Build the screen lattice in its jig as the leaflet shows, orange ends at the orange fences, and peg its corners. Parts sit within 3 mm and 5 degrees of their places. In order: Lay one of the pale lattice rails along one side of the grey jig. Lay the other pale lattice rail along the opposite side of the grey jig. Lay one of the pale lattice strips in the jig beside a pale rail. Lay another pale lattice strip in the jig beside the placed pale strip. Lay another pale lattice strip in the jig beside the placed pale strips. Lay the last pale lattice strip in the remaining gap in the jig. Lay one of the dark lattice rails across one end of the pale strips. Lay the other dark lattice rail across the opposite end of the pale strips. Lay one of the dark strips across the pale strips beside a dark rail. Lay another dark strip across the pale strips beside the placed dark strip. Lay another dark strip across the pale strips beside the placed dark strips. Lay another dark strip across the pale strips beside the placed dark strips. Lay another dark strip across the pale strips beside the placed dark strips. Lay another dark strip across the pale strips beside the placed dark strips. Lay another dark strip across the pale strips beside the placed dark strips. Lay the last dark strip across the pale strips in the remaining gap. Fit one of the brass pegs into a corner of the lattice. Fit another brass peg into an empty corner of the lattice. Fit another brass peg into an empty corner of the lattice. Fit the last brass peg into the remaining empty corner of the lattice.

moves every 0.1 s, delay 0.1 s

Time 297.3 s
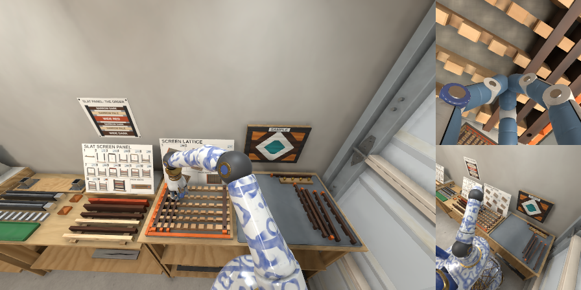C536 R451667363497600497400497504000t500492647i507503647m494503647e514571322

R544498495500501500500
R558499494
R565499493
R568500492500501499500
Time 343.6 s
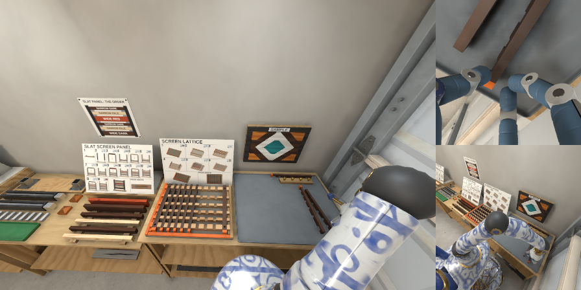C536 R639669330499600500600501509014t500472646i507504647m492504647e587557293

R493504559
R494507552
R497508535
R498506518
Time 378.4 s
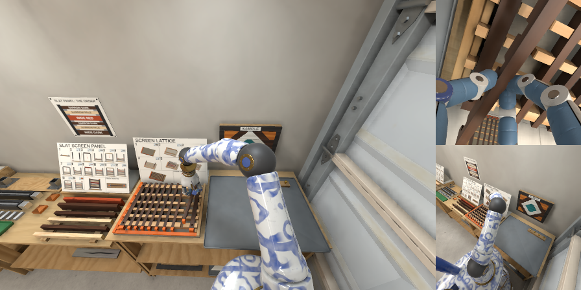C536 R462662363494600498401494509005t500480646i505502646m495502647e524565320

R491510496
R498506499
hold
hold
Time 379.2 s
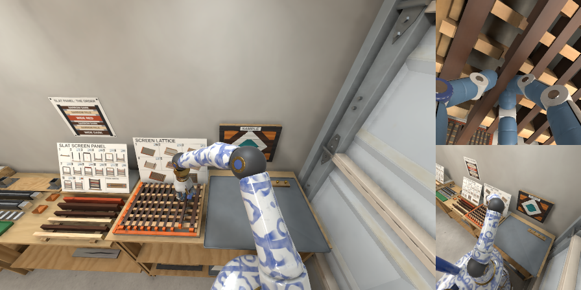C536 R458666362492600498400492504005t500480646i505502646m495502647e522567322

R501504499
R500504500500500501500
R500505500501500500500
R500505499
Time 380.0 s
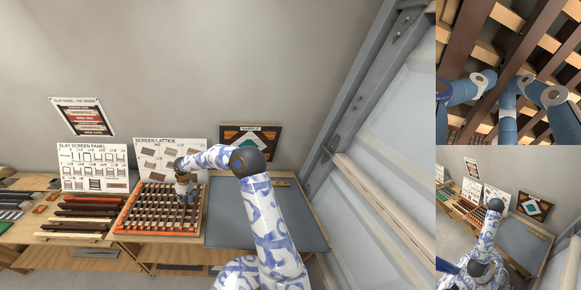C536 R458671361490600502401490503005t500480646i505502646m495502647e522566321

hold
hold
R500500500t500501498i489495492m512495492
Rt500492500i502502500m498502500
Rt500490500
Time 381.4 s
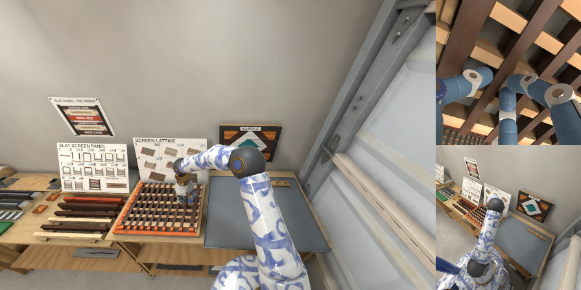C536 R458671361490600502400490503013t500474646i507504646m492504647e522566321

R500483500
R503480501
R512486502
R523494505499501500500
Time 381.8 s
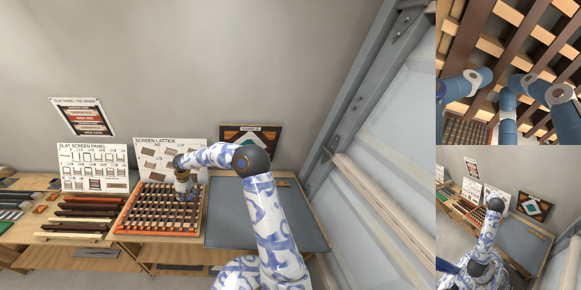C536 R459664362490600503401490503013t500474646i507504646m492504647e524564320

R541499510499502499500
R556499513
R565499514500501499500
R568499515499502499500
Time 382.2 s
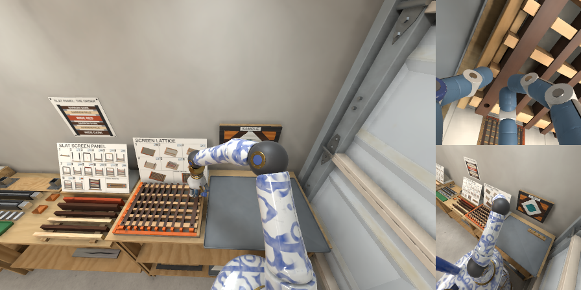C536 R481664367491600502401491505013t500474646i507504646m492504647e538559318

R567500515499502498500
R568500515499502498500
R568500515499502498500
R567500515e533502495
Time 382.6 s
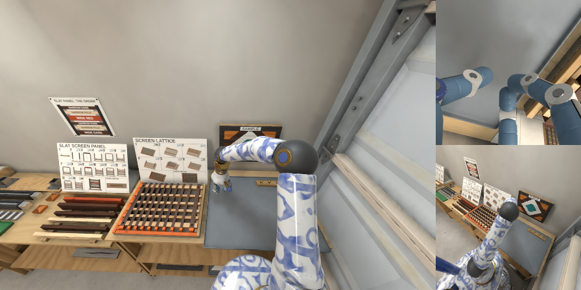C536 R506664372493600502401493507013t500474646i507504646m492504647e549557316

R568500515500502498500e533504496
R568500515500502498500
R568500515499502498500
R568501516499502498500
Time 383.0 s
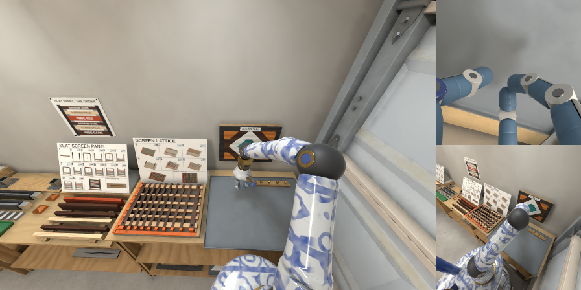C536 R538664380495600501401495510013t500474646i507504646m492504647e566560313

R567500515
R568500515500502498500
R568500515500502498500
R567500515500502498500
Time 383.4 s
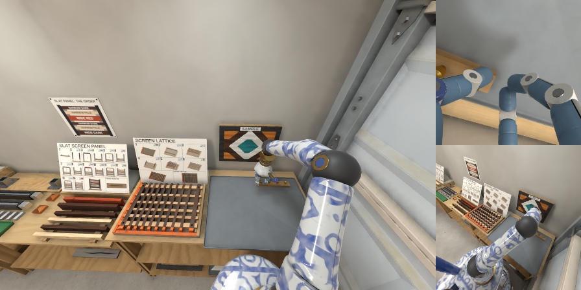C536 R567664387496600501401496513013t500474646i507504646m492504647e576566313

R567501515500502498500
R566502515500502498500
R561508514
R553513512500502498500
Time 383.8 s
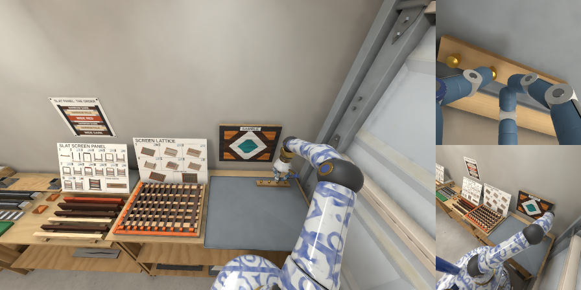C536 R592665392498600500401498515013t500474646i507504646m492504647e583573315

R535513508
R518509505
R506504502
hold
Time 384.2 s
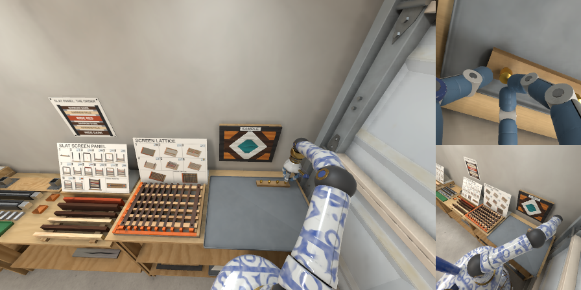C536 R605669395499600500401499517013t500474646i507504646m492504647e587584319

hold
hold
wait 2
R499499501
hold
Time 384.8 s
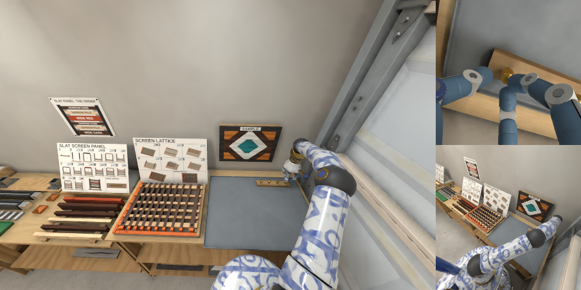C536 R605669395499600500401499517013t500474646i507504646m492504647e587584319

hold
R500500500
hold
Rt500506500i510506500m490506500
R500500500i511507500
R500501500
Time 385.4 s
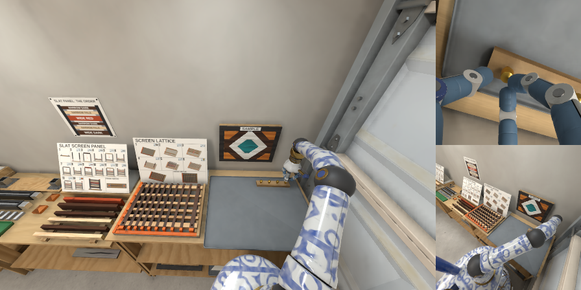C536 R605669395499600500401499517014t500475646i509505646m491505647e587584319

R501502500m496503500
R501503500
R500505500
R500507500
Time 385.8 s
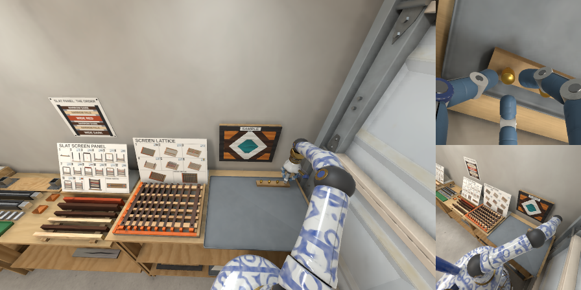C536 R605670396499600500401499517025t500480646i518510646m482510647e587585320

R500508500
R500509500
R500508500
R500505500
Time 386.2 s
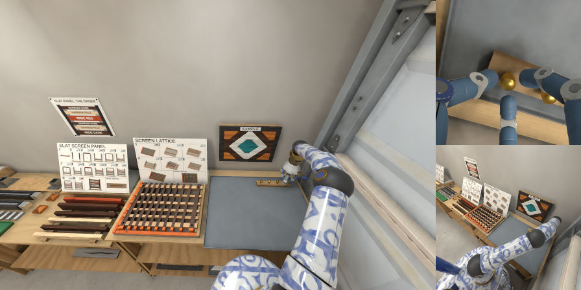C536 R605674396499600500401499517025t500480646i518511647m482510647e588587320

R500502500
hold
hold
Rt500502500i498499500m503499500
Rt500504500i496498500m504498500
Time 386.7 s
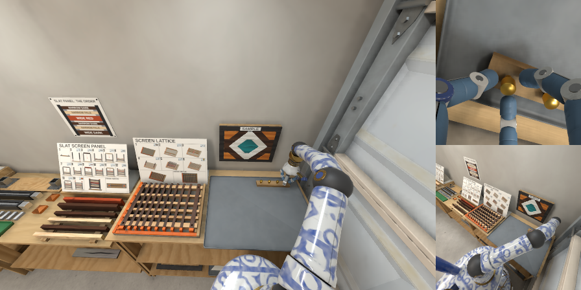C536 R605675396499600500401499517025t500480646i518511647m482510647e588587320

Rt500504500m504497500
Rt500504500i496497500m505497500
Rt500504500i496497500m505497500
Rt500504500i496497500m505497500
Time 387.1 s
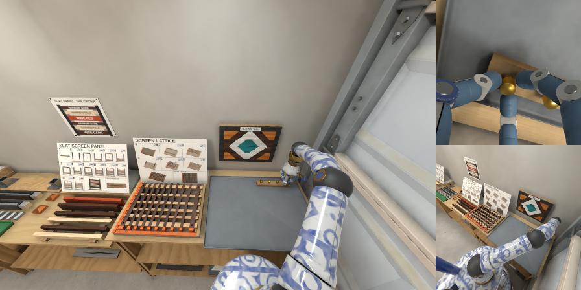C536 R605675396499600500401499517015t500485646i514508647m487507647e588587320

Rt500501500i498499499m502499499
Rt500504498i493497496m507496496
Rt500508495i488494493m512493492
Rt500511494i486492492m514492491
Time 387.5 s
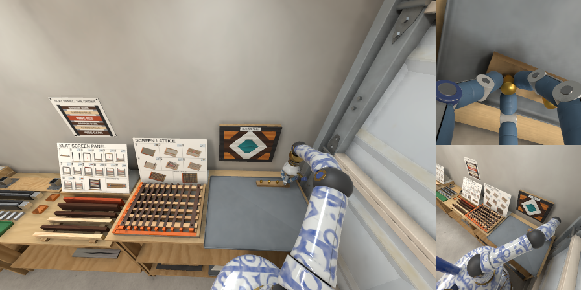C536 R605675396499600500401499517013t500485647i513507647m488507647e588587320

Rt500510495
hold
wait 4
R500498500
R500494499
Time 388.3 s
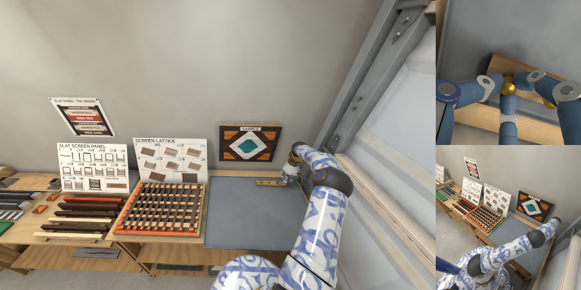C536 R605675396499600500401499517011t500486646i512507646m489506646e588587320

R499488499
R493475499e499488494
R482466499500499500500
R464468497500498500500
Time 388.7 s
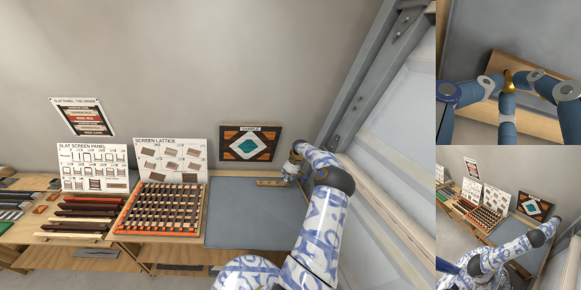C536 R604670395499600500401499517011t500487646i513506646m489505646e587584319

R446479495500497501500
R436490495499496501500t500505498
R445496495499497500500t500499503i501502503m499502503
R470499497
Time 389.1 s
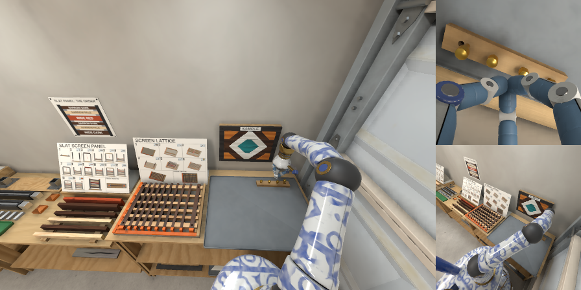C536 R580660393499600500401499512000t500491644i507503643m494502643e578570316

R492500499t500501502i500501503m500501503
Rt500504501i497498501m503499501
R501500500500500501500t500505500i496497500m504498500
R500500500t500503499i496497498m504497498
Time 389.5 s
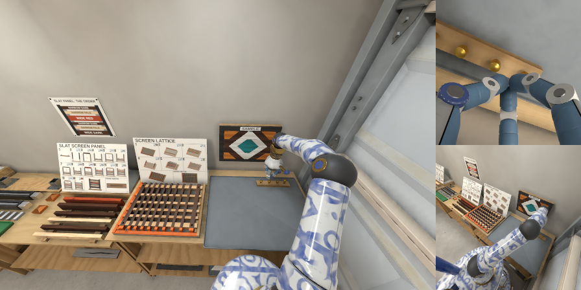C536 R576660393500600500401500511001t500492647i507504647m493504647e577570316

R500500500500500500500t500505497i494496496m506496496
R503500500t500502498i496498497m504498497
R508499500t500494499i504502499m496502499
R523500502500501500500t500487500i511506500m489506500
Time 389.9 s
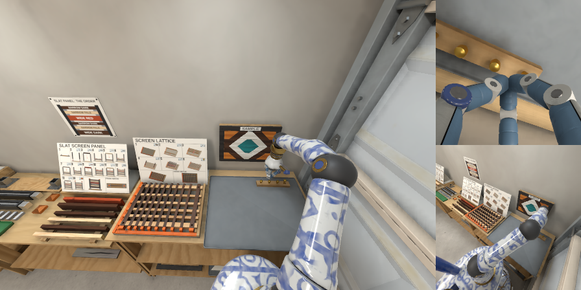C536 R577660393499600500401499511000t500492647i507504647m494504647e578570316

R539502503500502500500t500487500i512507500m488507500
R549509504500503500500
R551515504500503500500
R540516503500502500500
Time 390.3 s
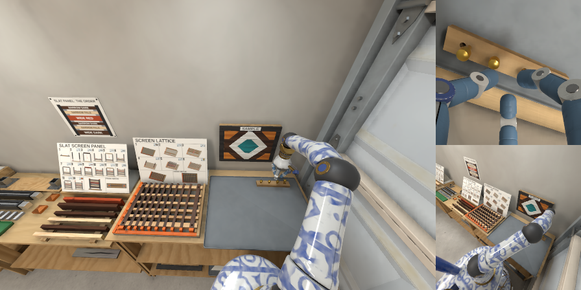C536 R591661394499600500401499514024t500479647i517510647m483510646e582575317

R524512502
R510506500500501499500
hold
hold
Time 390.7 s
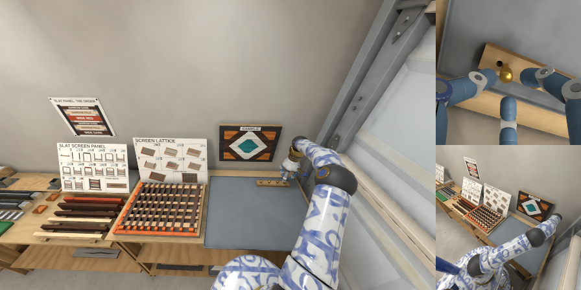C536 R602666395499600500401499516028t500478647i519511647m481511647e586582319

hold
R500503501501500500500
R500506501
R500509501
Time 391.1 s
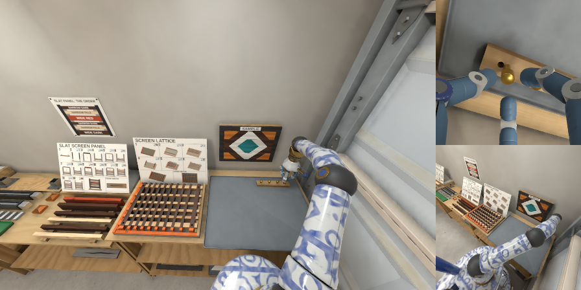C536 R603667395499600500401499517028t500478647i519511647m481511647e586582319

R500511500
R500511500
R500508500
R500504500
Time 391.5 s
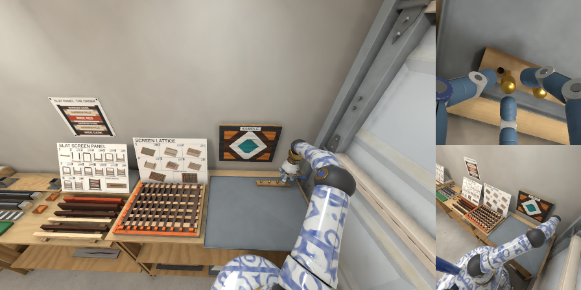C536 R603672395499600500401499517028t500478647i519511647m481511647e587584319

hold
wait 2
Rt500505500i495498500m504498500
hold
Rt500505500i495497500m504497500
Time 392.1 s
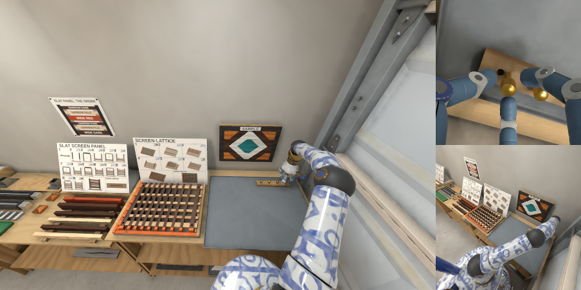C536 R603672395499600500401499517026t500479647i519511647m482511647e587584319

Rt500505500i495497500m505497500
Rt500505500i496497500
Rt500505500i495497500m505497500
Rt500503499i496498498m504498498
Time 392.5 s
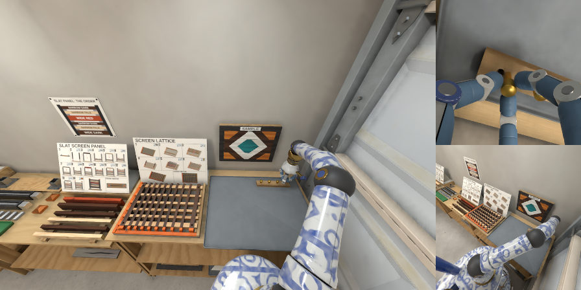C536 R603672395499600500401499517014t500486647i513508647m487508647e587584319

Rt500508495i489494493m511494493
Rt500513492i483490488m517490488
Rt500515491i481489487m519489487
Rt500514492m518490488
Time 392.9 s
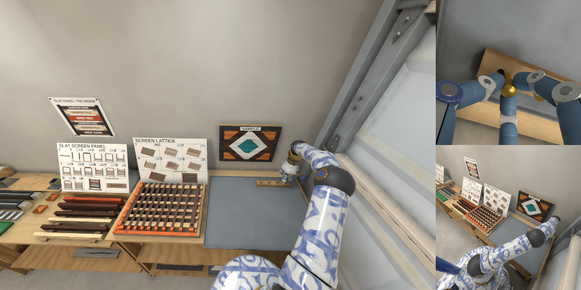C536 R603672395499600500401499517011t500487646i512507646m488507646e587584319

Rm518490489
Rt500513493
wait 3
R500499500
hold
R500496500
R500492500
R496483500
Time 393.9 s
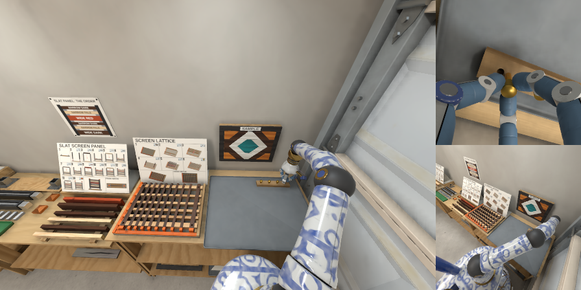C536 R603671395499600500401499517010t500488646i511507646m488506646e587583319

R490473499
R476471497500499500500
R458479496500497500500
R443489495500496500500
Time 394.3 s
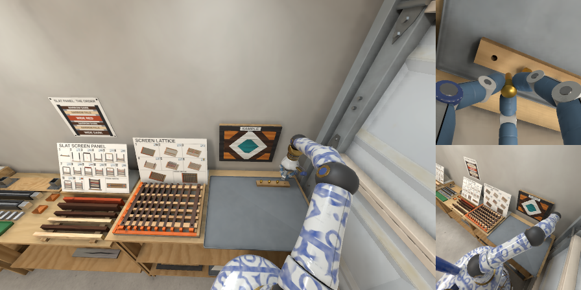C536 R596661395499600501401499516010t500488646i511507646m488506646e582575317

R434497494499496500500e480480498
R431499494499496501500
R430500494500496501500
R428500494500496501500
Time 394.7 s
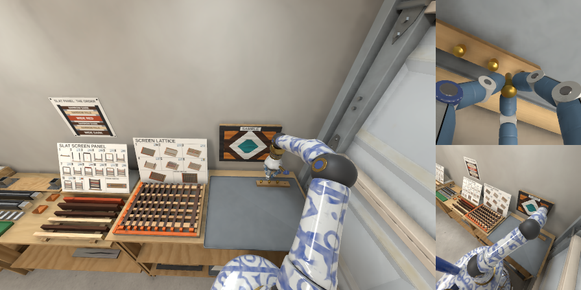C536 R568660392499600500400499509010t500488646i511507646m488506646e573567316

R430499494499496500500
R431499494499496501500
R429500493500496501500
R430499494500496501500
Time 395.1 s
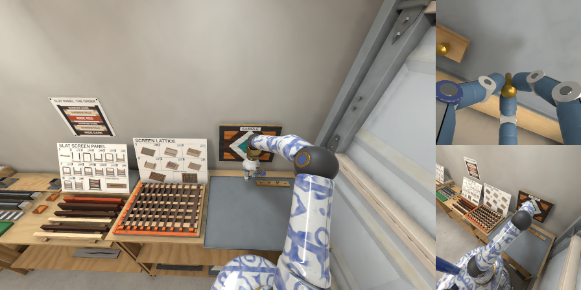C536 R542660390500600500400500504010t500488646i511507646m488506646e563564318

R429499494500496500500
R430500494500496500500e469507511
R429500494500496501500
R431500494500496501500
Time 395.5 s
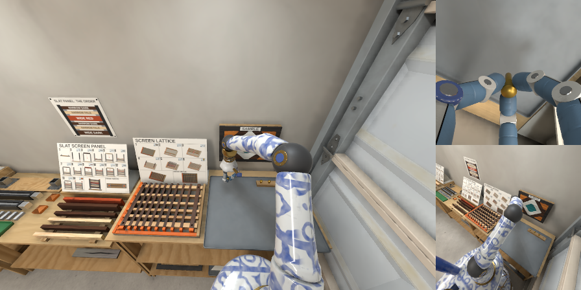C536 R508659386500600500400500498010t500488646i511507646m488506646e546566323

R430500494500496500500
R436504494500496500500
R447509495500496501500
R464512497
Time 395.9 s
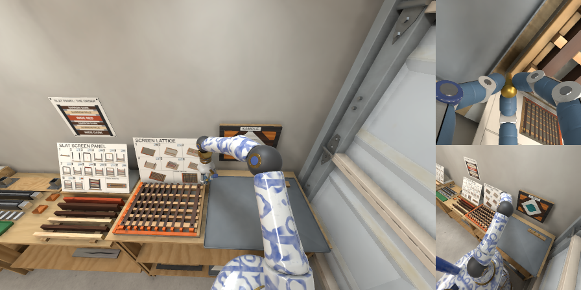C536 R483660384500600499400500493010t500488646i511507646m488506646e533570326

R482511499
R494507500
hold
hold
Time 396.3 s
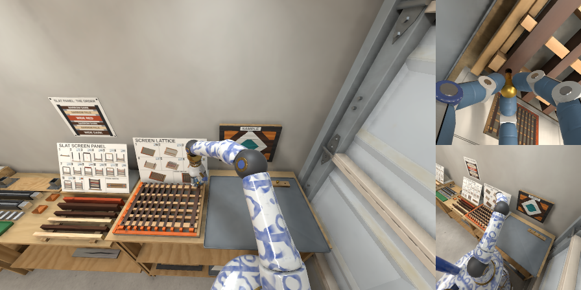C536 R473665383499600499400499491010t500488646i511507646m488506646e527575328

R500499500501500500500
hold
hold
R501500500
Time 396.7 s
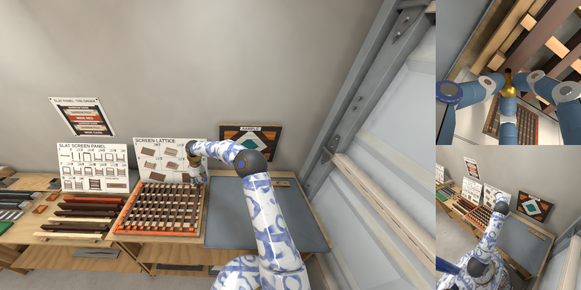C536 R473665383499600500400499491010t500488646i511507646m488506646e527575328

R501502499501500502500
R501503499
R501504499501499501500
R500505500
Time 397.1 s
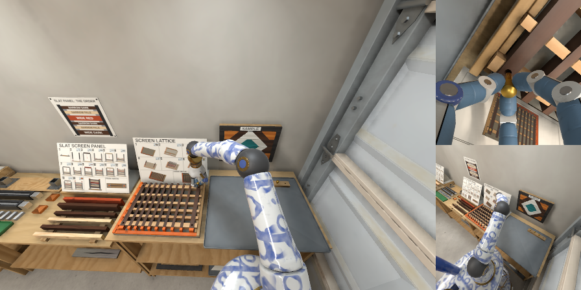C536 R473665383497600501400498491010t500488646i511507646m488506646e528574328

R500505500
R500505500
R500505500
R500505500
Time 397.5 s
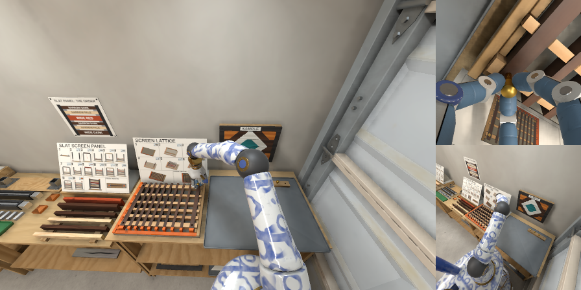C536 R473668383497600501401497490010t500488646i511507646m488506646e528575328

R501505499i481490488m518491489
R501505499
R500504500
R500503500
